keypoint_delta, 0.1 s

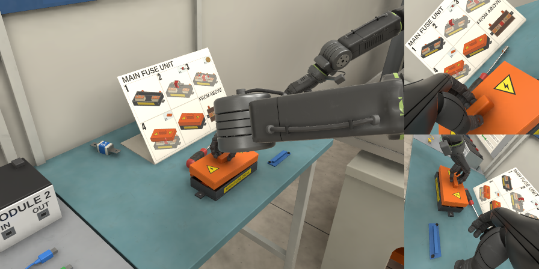R 295 487 956, 0 100 0, -100 0 -4, 48, tips 12 9 104, 18 70 105, 3 70 105, -11 70 102, -23 72 92. L 66 563 819, -9 99 6, 68 11 -72, 13, tips 12 -25 104, 17 -51 105, 3 -51 105, -11 -51 103, -24 -47 92. Base. Camera 648, 0 51 86, 100 1 0

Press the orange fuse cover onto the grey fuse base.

R500500500504500500495500500t500499500i500500500m500500500r500500500l500500500 L502500503491498509509501491t499485495i500509497m500503498r501503499l500500500
